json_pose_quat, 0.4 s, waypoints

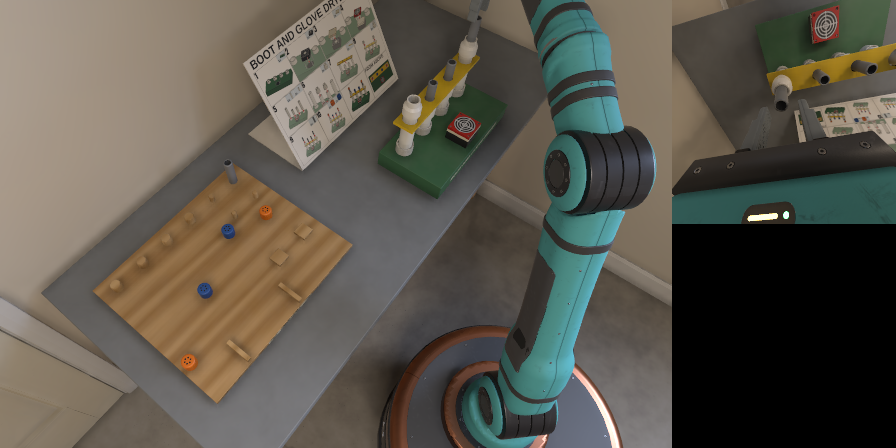R 722 -397 299, 0 0 -100, -27 96 0, 39. Base. Camera 156 432 989, 40 -30 -87, -60 -80 0
{"arm": {"position": [0.722, -0.397, 0.299], "rotation": [0.000, 0.138, -0.990, -0.001], "gripper": 0.039}, "base": [0.000, 0.000, 0.000]}

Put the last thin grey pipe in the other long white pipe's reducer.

{"arm": {"position": [0.742, -0.307, 0.334], "rotation": [0.001, 0.214, -0.977, -0.001]}}
